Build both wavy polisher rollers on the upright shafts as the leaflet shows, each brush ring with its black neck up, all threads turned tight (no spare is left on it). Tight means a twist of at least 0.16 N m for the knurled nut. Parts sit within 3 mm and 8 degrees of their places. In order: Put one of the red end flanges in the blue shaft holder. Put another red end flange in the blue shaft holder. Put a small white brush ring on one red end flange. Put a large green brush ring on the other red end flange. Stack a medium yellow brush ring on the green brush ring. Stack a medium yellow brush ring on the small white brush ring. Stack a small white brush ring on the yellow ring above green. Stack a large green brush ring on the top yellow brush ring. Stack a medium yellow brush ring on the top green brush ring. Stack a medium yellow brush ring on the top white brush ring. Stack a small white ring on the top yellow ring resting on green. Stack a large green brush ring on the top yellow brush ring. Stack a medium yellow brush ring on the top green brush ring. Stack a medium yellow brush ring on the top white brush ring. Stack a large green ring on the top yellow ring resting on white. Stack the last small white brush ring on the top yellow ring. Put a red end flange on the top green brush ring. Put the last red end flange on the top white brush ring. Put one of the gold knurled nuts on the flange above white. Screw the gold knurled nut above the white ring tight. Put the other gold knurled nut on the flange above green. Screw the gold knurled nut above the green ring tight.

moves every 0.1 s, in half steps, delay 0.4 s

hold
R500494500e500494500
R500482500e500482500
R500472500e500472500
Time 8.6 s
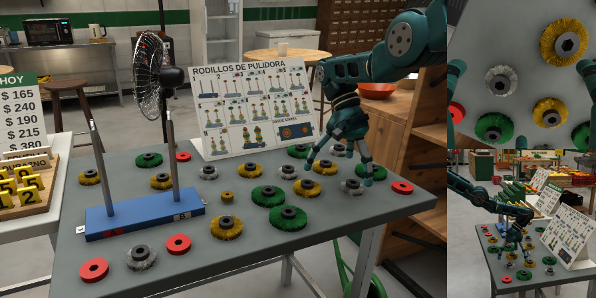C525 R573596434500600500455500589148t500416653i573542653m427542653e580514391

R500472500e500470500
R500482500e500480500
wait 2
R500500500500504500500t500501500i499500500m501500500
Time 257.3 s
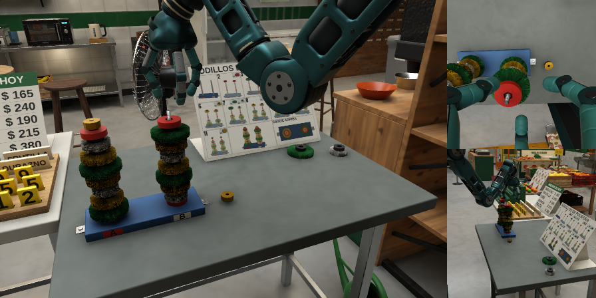C525 R476545422499600500598501479063t500460652i535520653m465520653e528531386

R546594501502504499500
R537598494502504499500
R529600487500504500500
R523600483
R516596480
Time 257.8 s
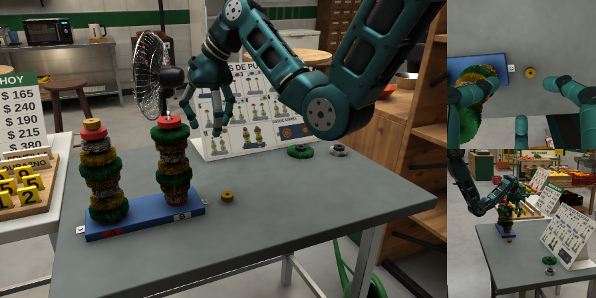C525 R493566427500600499597500475063t500460652i535520653m465520653e545540379

R511586478
R507566483
R503544489
R500522496
hold
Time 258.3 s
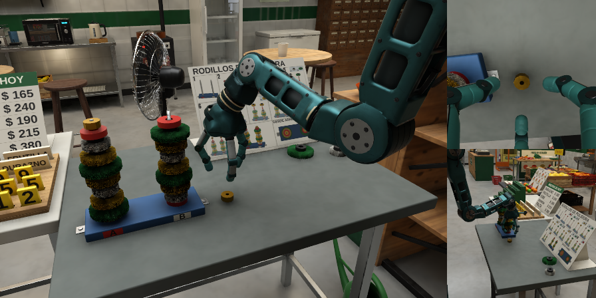C525 R499592423500600499596500473063t500460652i535520653m465520653e555544367

hold
hold
hold
R500516500t500503500i497498500m503498500
R500532500t500508500i492495500m508496500
R500534500t500512500i489494500m511494500
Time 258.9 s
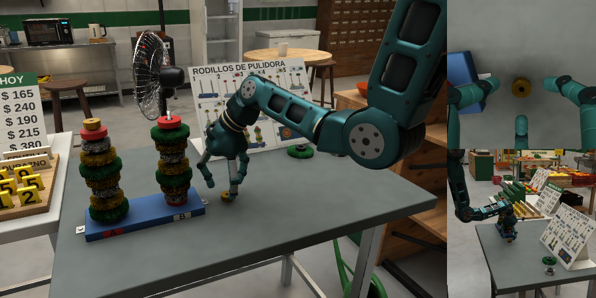C525 R500601421500600500596500474063t500460652i535520653m465520653e558545364

R500526500t500512500i489494500m511494500
R500514500t500512500i489493500m511494500
Rt500512500i489493500m511494500
R500500500t500512500i488493500m511494500
R500496500t500502499i496498498m503498498
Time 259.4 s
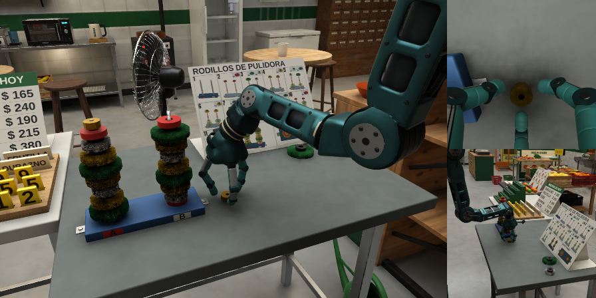C525 R500606421500600500596500474049t500467652i529516653m471517653e558545364

R500482500t500507495i488493492m511494493
R498460501500498500500t500513492i481489487m518489488
R494430510500488500500t500516492i479488487m520488488
R488408520500478500500
R476402536500470500500
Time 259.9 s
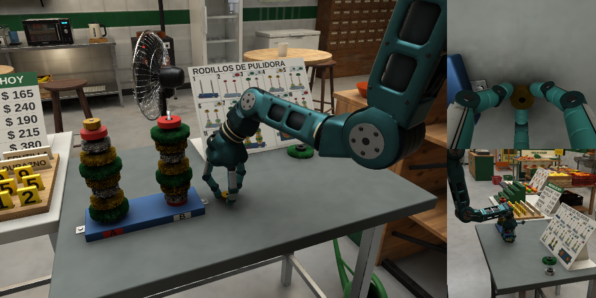C525 R500607420500600500596500474027t500478654i519511654m481511654e557545364

R466406546500466500500
R452410551499464498500
R442414545499464498500
R432418534500462500500
R427422521500462500500
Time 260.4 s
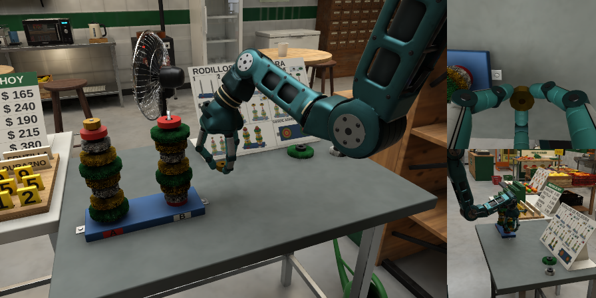C525 R496586426499600500600501491025t500479652i518510652m482510652e553543370

R422424510500462500500
R420426502498462501500
R420430495498462501500
R420430491500462500500
R422434490500464500500
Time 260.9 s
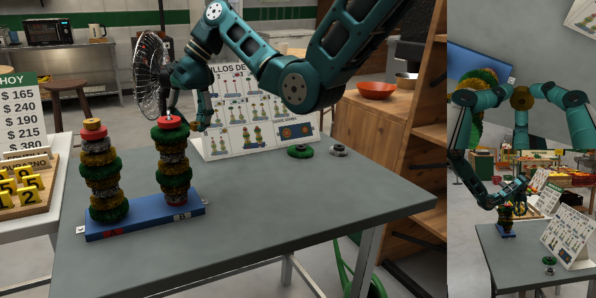C525 R481566435500600500598500522025t500479652i518510652m482510652e537532390

R427438487500466500500
R446452488501474502500
R464466492499482503500
R483482498
hold
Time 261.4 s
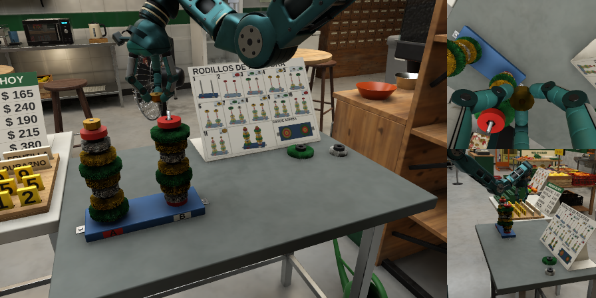C525 R458546433500600500582500557025t500479652i518510652m482510652e518515401

hold
hold
hold
B496500500
B484500500
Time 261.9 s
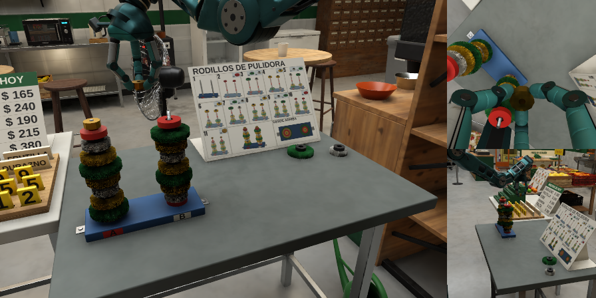C525 R451540432500600500575501566025t500479652i518510652m482510652e511505403

B468500500
B455500500
R512490489503500501500 B448500500
B449500500
B458500501
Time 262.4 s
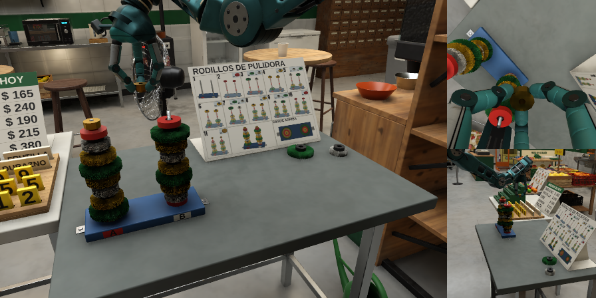C525 R453541430500600499576500565025t500479652i518510652m482510652e513505401

B472500501
hold
R488508511
hold
hold
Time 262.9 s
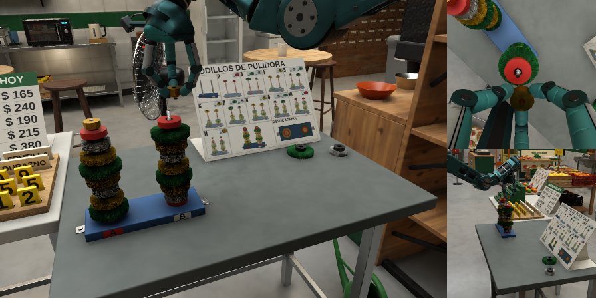C525 R475539412499600501576500566025t500479652i518510652m482510652e532506385

hold
R505494493
R489502497
R473510501
R474518502
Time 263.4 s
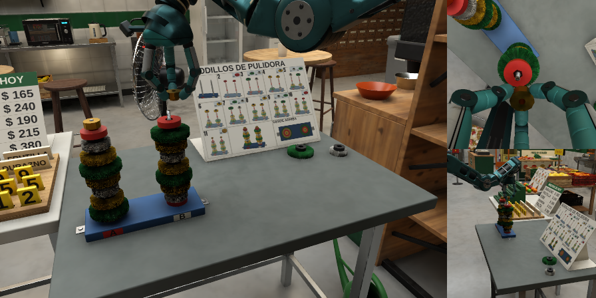C525 R473540413500600500575500566025t500479652i518510652m482510652e534505383

R488520502
R499516498
R504508498
R504502498
hold
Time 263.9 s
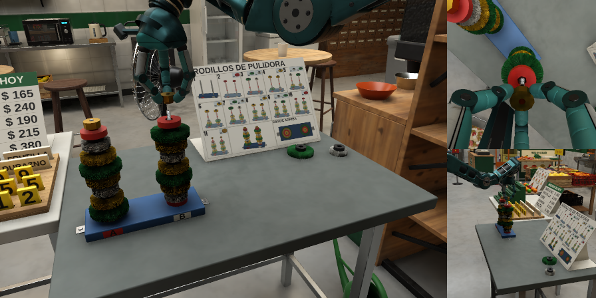C525 R470543413500600500575500566025t500479652i518510652m482510652e532503383

hold
hold
hold
hold
hold
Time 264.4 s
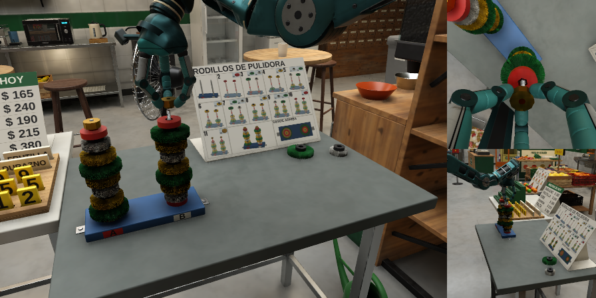C525 R470544412500600500575500566025t500479652i518510652m482510652e532504383

hold
hold
R497500504
R496502505
R497506504
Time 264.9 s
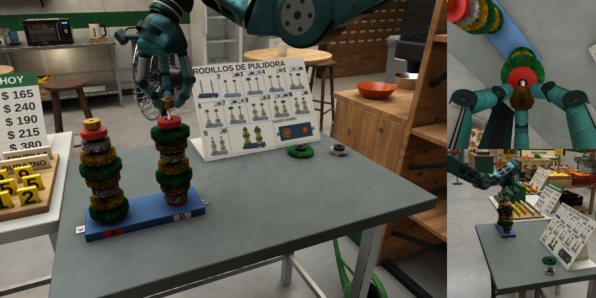C525 R470544412500600500575500566025t500479652i518510652m482510652e532504383

R500508500
R500510500
R500514500
R500516500
R500514500500506500500
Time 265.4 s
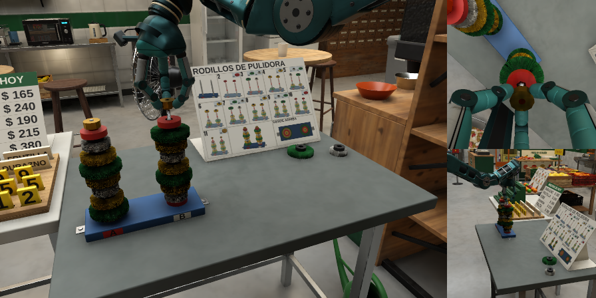C525 R469545413500600500575500566025t500479652i518510652m482510652e532503383

R500508500500540500500
R500502500500576500500
R500500500500592500500
R500498500500590500500
R500498500501556502500
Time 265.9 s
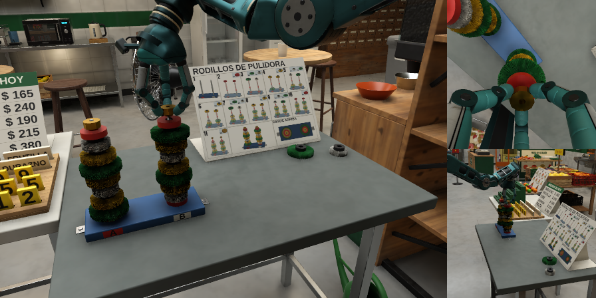C525 R469549413500600500579500562025t500479652i518510652m482510652e532505383

R499500498501520502500
hold
R500498500
R500498500500506500500t500511495i485491492m515491492
R500500500499544498500t500504499i495497498m505497498
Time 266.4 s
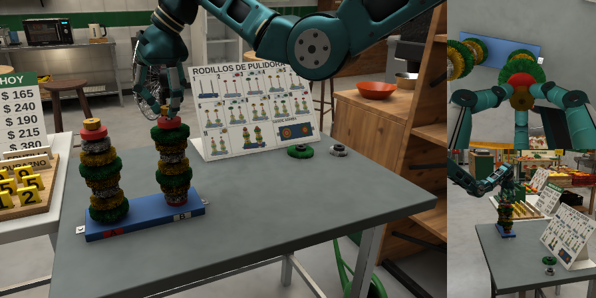C525 R469549413500600500600500500025t500479652i518510652m482510652e536515376

R502500499499578498500t500499500i501500500m499500500
R501502497502558499500t500499500m499501500
R501504497503514501500t500498500i501501500m499501500
R502502499500458500500t500498500i501501500m498501500
R503502501499414498500t500496500i504502500m496502500
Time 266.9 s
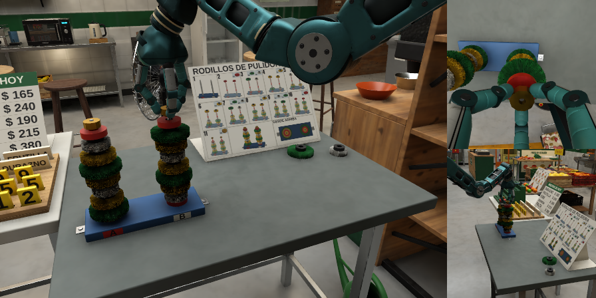C525 R469549413500600499598500479026t500479652i518511653m481511652e536516374

R501500502500394500500t500496500i505503499
R500500500499398503500i503502499
R498498501499436503500
R500498500498476501500
hold
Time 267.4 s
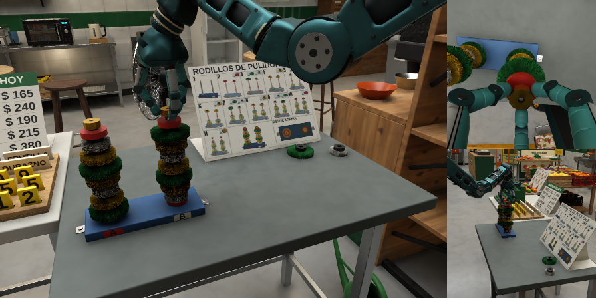C525 R470550413501600500600499503034t500475652i522513653m478513652e536516375

hold
Rm499500500
hold
R499502503
hold
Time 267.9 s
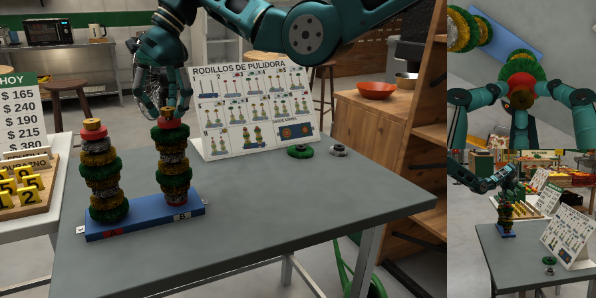C525 R470549413500600500591500541038t500472652i524514652m477513652e535510380

R498502501
hold
R500500500
hold
R500500500502476499500t500505500i497498500m504497500
R500500500502434499500
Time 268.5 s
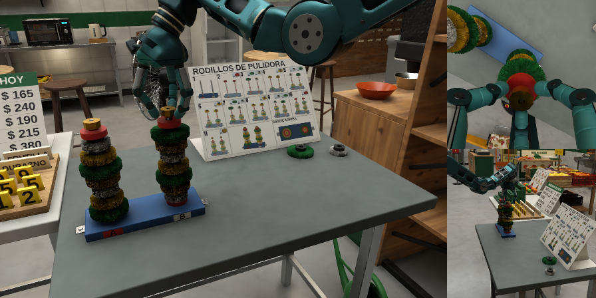C525 R470550413500600500591500540038t500472652i524514652m476514652e535510380

R500500500500412500500t500505500i497498500
R500498500498416501500t500505500i497498500m505497500
R499498503498426501500i497498500
R500498500500456500500t500500499i497498501
R502500499500510500500t500505498i496498498m506497497
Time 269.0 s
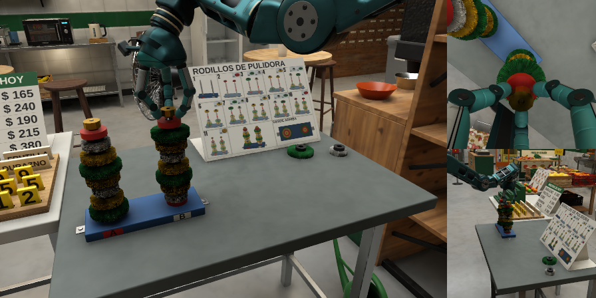C525 R470550413500600501575499566032t500477652i522513652m479512653e533506382

R503500501500552500500t500513494i487492493m517490491
R503500501500576500500t500520490i478488486m525486484
R501500502500594500500t500521490i477487486m526485484
R503498501500604500500i477487486m526485484
R502498499500608500500t500522489i476486484m528484481
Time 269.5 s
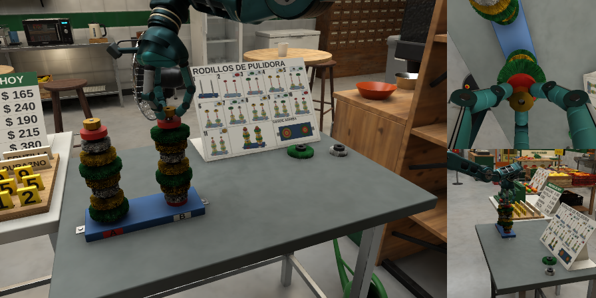C525 R469550413500600500546500589028t500478652i519511653m481511653e528494386

R502498499501594502500
R502498499501552502500t500521489i476486485m527484482
Ri477487485
R500498500502502499500
Rt500519491i478488487m526485484
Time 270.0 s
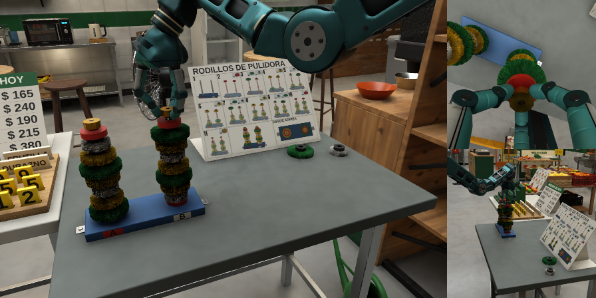C525 R469550413500600499599500515024t500480652i517510651m482510652e535512378

R502496499t500514494i484491492m520489489
hold
hold
R502498499500544500500t500509496i490494495m512493494
R502498499500582500500t500502499i498499499m502499499
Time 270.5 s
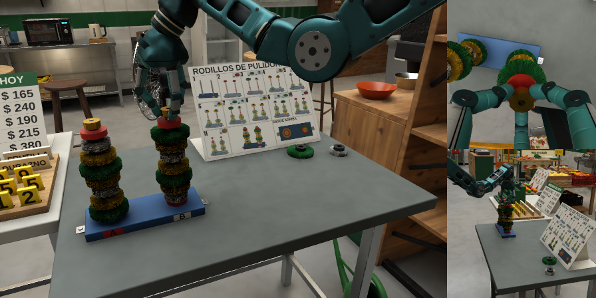C525 R470550413500600500600500500024t500480652i517510651m482510652e536515375

R502498499500562500500t500499500i501500500m499500500
R499498498502516499500t500499500i501501500m499501500
R500500500502458499500t500498500i501501500m499501500
R502500499500414500500t500498500i502501500m498501500
R503500501500394500500t500495500i504502500m496502500
R501500502500398500500
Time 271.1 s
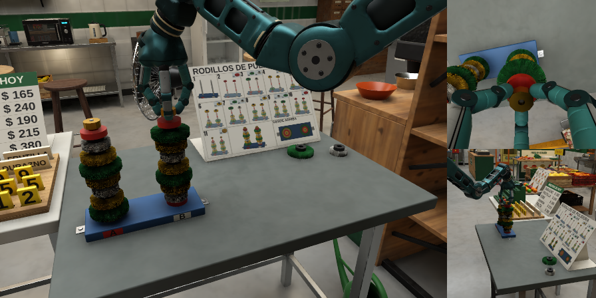C525 R470550413500600500593500463027t500478652i519511652m481511653e536517372

R498498501498436501500
R498498501498476501500
R499500498
hold
hold
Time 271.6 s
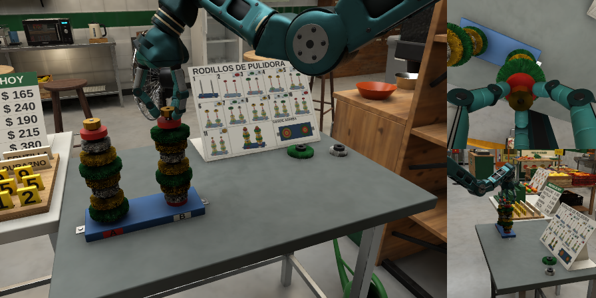C525 R470550413500600501595499531036t500473653i523513652m477513653e535512378

hold
R501502502500456500500t500505500i497498501m505497500
R501500502500414500500
R498498501500408500500t500505500i496498500m505497500
R498500501500422500500t500505500i495497500m504498500
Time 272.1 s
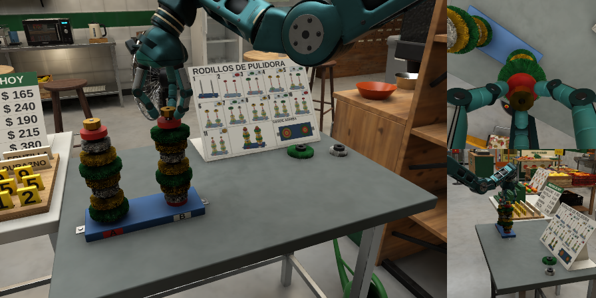C525 R470550413500600500591500541038t500472653i524514652m476514653e535510380

R500500500500434500500t500508497i489494495m511494495
R500498500500480500500t500516492i480488488m521488487
R500498500499534498500t500517491i480488487m522487486
R502496499498564501500t500513494i485491492m518490490
R502496499501582502500t500515493i483490490m520488488
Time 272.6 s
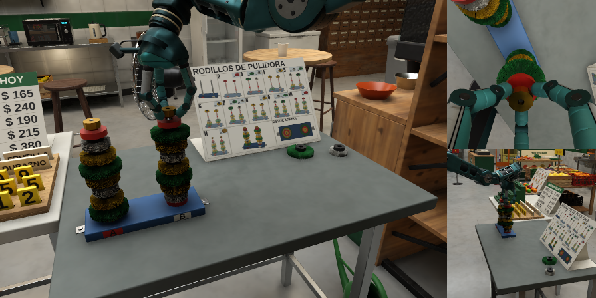C525 R470550413500600501552500585029t500477653i520512653m480511653e529497385

R502496499500598500500t500516492i481489489m521488487
R501496497500606500500t500518491i479488487m523486485
R501496497500608500500t500520489i476486485m526485483
R499496498501578502500t500521488i475486483m527484481
R499496498501534502500
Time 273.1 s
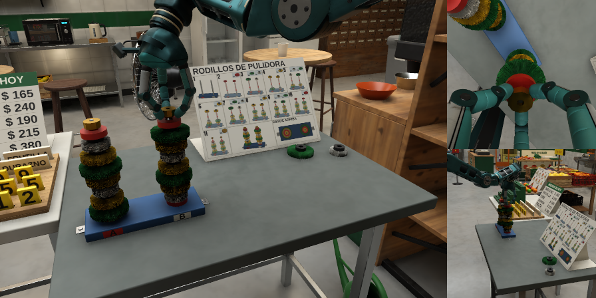C525 R470550413500600500573500568025t500479652i517510651m482510652e532504383

Rt500521489i475486484m527484481
hold
R499494498500500500500t500519490i477487486m525485484
R499494498500532500500t500509496i489494495m512493494
R499496498502574499500t500499500i500500501m500500501
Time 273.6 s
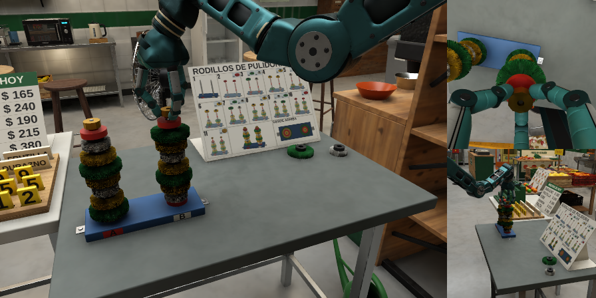C525 R470550413500600500600500500024t500479651i517510651m482510652e537515375

R499496498503568501500i501500500m499500500
Rt500498500i501501500m499501500
R500500500500476500500t500498500i501500499m499501499
R501502502499426498500t500497500i501501499m498501499
R502502504499398498500
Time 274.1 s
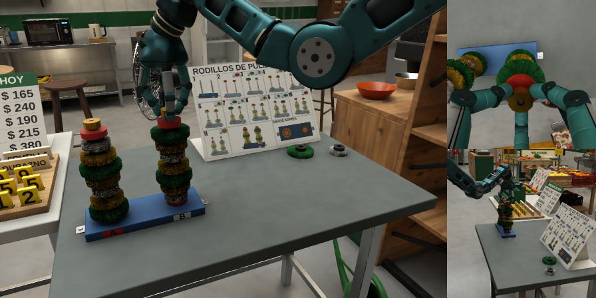C525 R470550413500600500595500469027t500478652i519511652m481511653e536517373

R501500502500392500500i501501499m498501500
R500500500498424501500t500499500i502501500m497501500
R500500500498466501500t500499500
Rt500498500i502501501
Rt500498501
